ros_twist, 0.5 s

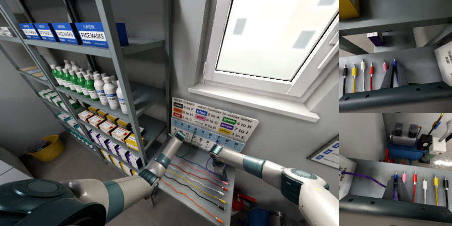R 597 -194 836, -1 -42 -91, -99 14 -5, 12. L 657 267 836, 10 41 -91, 99 -13 5, 13. Base. Camera 136 32 1672, 73 29 -61, 37 -93 0

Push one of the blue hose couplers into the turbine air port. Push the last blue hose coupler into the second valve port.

right_twist: {linear: {x: -0.095, y: 0.011, z: 0.067}, angular: {x: 0.31, y: -0.40, z: 0.24}}
right_gripper: {position: 0.000}
left_twist: {linear: {x: -0.094, y: 0.015, z: 0.067}, angular: {x: -0.41, y: -0.29, z: -0.24}}
left_gripper: {position: 0.000}
cmd_vel: {linear: {x: 0.000, y: 0.000}, angular: {z: 0.000}}
